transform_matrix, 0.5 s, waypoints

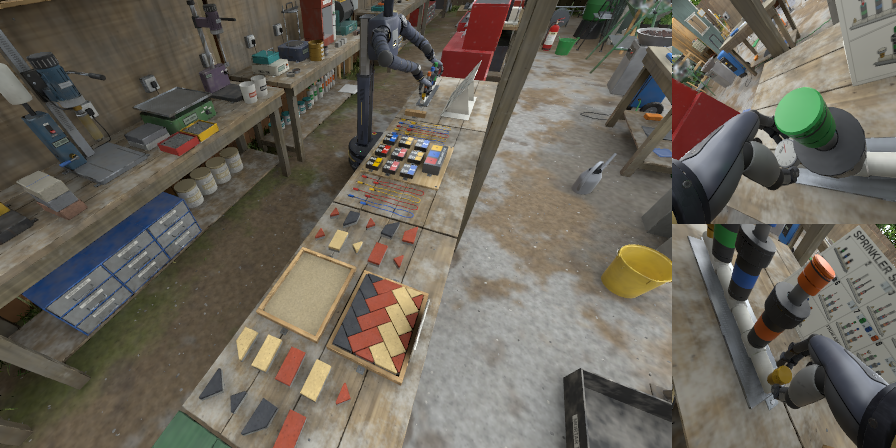R 439 -191 75, -1 -1 -100, 79 61 -2, 25, tips 15 27 125, 24 68 125, 6 68 126, -10 40 66, -21 39 60. L 438 191 93, 1 -1 -100, -87 -49 0, 44, tips 15 -17 124, 23 -77 125, 7 -76 125, -10 -40 65, -21 -39 60. Base. Camera 874 -2417 959, -35 60 -72, 89 45 -5
right matrix: -0.614 0.789 -0.011 0.439 0.789 0.614 -0.011 -0.191 -0.002 -0.016 -1.000 0.075; gripper: 0.025; thumb: 0.015 0.027 0.125; index: 0.024 0.068 0.125; middle: 0.006 0.068 0.126; ring: -0.010 0.040 0.066; little: -0.021 0.039 0.060
left matrix: 0.495 -0.869 0.006 0.438 -0.869 -0.495 -0.008 0.191 0.010 -0.001 -1.000 0.093; gripper: 0.044; thumb: 0.015 -0.017 0.124; index: 0.023 -0.077 0.125; middle: 0.007 -0.076 0.125; ring: -0.010 -0.040 0.065; little: -0.021 -0.039 0.060
base: 0.000 0.000 0.000

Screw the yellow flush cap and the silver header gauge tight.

right matrix: -0.779 0.627 -0.005 0.439 0.627 0.779 -0.004 -0.191 0.002 -0.006 -1.000 0.076; gripper: 0.006; thumb: 0.016 0.041 0.121; index: 0.023 0.060 0.123; middle: 0.006 0.059 0.123; ring: -0.010 0.040 0.063; little: -0.022 0.039 0.057
left matrix: 0.683 -0.730 0.001 0.438 -0.730 -0.683 0.004 0.191 -0.002 -0.004 -1.000 0.093; gripper: 0.026; thumb: 0.015 -0.026 0.124; index: 0.023 -0.072 0.125; middle: 0.007 -0.072 0.125; ring: -0.010 -0.040 0.066; little: -0.021 -0.039 0.059
base: 0.000 0.000 -0.001
